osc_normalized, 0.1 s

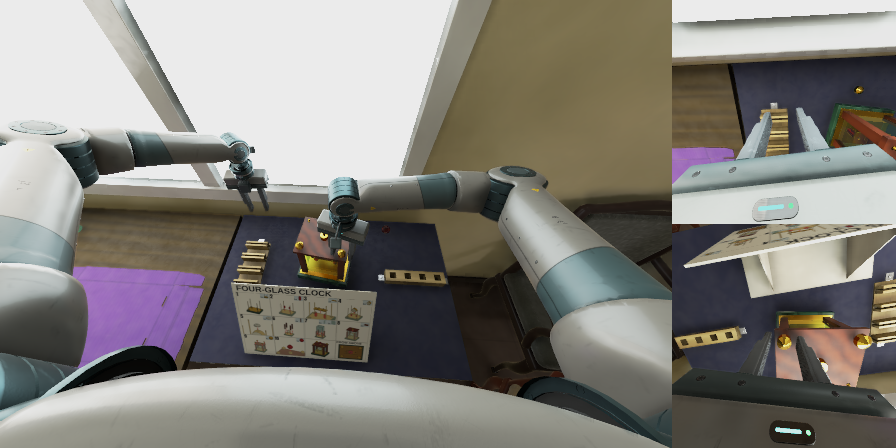R 468 10 1003, -1 0 -100, 30 95 0, 46. L 657 332 977, 0 0 -100, 11 -99 0, 46. Base. Camera 130 7 1631, 58 4 -81, 7 -100 0

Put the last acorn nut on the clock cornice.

[0.001, -0.006, 0.075, 0.000, 0.000, 0.013, 0.06, 0.000, 0.000, 0.000, 0.000, 0.000, 0.000, 0.28, 0.000, 0.000, 0.000]
